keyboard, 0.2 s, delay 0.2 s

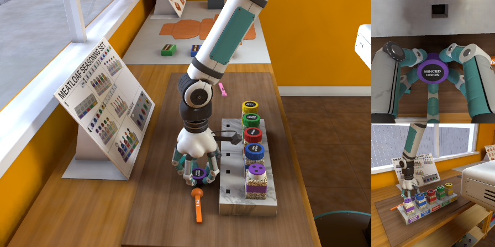R 4 632 754, 0 100 0, -88 0 -48, 40, tips 0 -28 146, 26 -8 146, 16 22 145, -16 22 146, -27 -8 146. Base. Camera 660, -2 53 85, 100 4 0

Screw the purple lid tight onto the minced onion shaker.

> d13 r25 s8 q19 x14
